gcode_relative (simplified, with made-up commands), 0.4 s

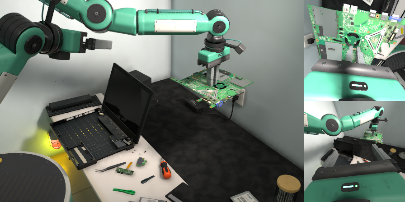R 448 -15 579, 37 85 -38, 92 -39 4, 110. L 785 261 335, 1 0 -100, -69 -73 -1, 11. Camera 698 -788 881, -10 85 -52, 99 11 -2

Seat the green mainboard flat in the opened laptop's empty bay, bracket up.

T1 G91 G1 X0.3 Y-0.7 Z30.7
T2 G91 G1 X-0.7 Y0.2 Z31.2 A0.0 B0.0 C0.0 S0.1
